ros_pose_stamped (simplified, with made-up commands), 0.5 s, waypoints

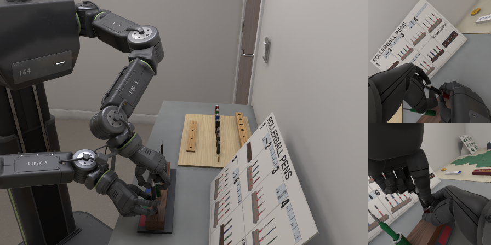R 581 -38 72, 49 69 -53, 82 -58 0, 7, tips 13 29 104, 21 47 105, 4 50 105, -9 36 47, -18 35 43. L 582 -35 118, 5 6 -100, -91 -41 -7, 8, tips 14 -25 91, 16 -54 92, 6 -37 62, -8 -35 54, -18 -34 49. Base. Camera 977 -480 616, -51 73 -46, 81 58 2
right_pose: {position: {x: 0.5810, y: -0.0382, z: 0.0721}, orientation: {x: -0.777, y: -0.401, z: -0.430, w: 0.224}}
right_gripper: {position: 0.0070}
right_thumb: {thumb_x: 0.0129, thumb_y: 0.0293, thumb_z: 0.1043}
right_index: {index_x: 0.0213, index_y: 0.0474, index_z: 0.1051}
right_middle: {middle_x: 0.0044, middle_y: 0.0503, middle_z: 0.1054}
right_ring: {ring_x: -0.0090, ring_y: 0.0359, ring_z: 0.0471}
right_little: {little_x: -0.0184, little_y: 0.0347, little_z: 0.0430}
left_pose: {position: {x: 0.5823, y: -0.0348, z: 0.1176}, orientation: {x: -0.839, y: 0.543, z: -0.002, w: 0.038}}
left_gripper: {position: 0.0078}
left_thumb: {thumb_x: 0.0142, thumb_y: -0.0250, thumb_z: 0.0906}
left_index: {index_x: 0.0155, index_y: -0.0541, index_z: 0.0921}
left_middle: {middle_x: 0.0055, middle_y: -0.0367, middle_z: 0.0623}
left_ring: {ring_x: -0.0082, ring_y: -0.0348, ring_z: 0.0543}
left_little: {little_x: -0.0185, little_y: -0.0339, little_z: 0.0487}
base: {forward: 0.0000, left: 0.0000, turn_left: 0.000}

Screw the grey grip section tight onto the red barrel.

right_pose: {position: {x: 0.5794, y: -0.0393, z: 0.0719}, orientation: {x: -0.777, y: -0.401, z: -0.430, w: 0.224}}
right_gripper: {position: 0.0000}
right_thumb: {thumb_x: 0.0136, thumb_y: 0.0444, thumb_z: 0.0986}
right_index: {index_x: 0.0184, index_y: 0.0373, index_z: 0.1008}
right_middle: {middle_x: 0.0042, middle_y: 0.0424, middle_z: 0.1022}
right_ring: {ring_x: -0.0092, ring_y: 0.0361, ring_z: 0.0470}
right_little: {little_x: -0.0181, little_y: 0.0347, little_z: 0.0430}
left_pose: {position: {x: 0.5789, y: -0.0387, z: 0.1179}, orientation: {x: -0.839, y: 0.543, z: -0.002, w: 0.038}}
left_gripper: {position: 0.0077}
left_thumb: {thumb_x: 0.0148, thumb_y: -0.0249, thumb_z: 0.0907}
left_index: {index_x: 0.0151, index_y: -0.0536, index_z: 0.0923}
left_middle: {middle_x: 0.0055, middle_y: -0.0367, middle_z: 0.0624}
left_ring: {ring_x: -0.0082, ring_y: -0.0338, ring_z: 0.0553}
left_little: {little_x: -0.0175, little_y: -0.0329, little_z: 0.0497}
